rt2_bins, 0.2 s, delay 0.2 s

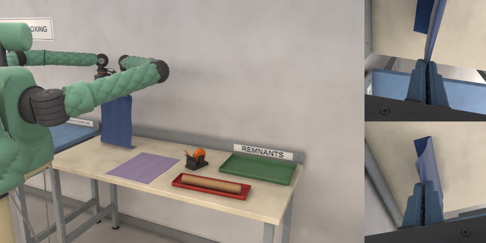R 867 -3 355, -1 0 -100, -100 2 1, 3. L 869 192 355, -1 -1 -100, -100 2 1, 3. Base. Camera -807 -1330 799, 84 47 -28, 48 -88 -1

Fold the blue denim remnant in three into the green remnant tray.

0 148 117 151 128 128 128 243 148 118 151 128 128 128 242 128 128 128
